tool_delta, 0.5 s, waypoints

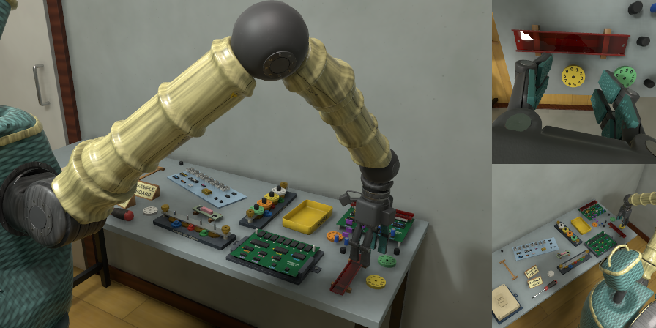R 299 628 972, 0 100 1, 72 0 70, 66. Base. Camera 715, 0 38 93, 100 0 0

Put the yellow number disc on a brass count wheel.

R476508513500499467500 B500500500
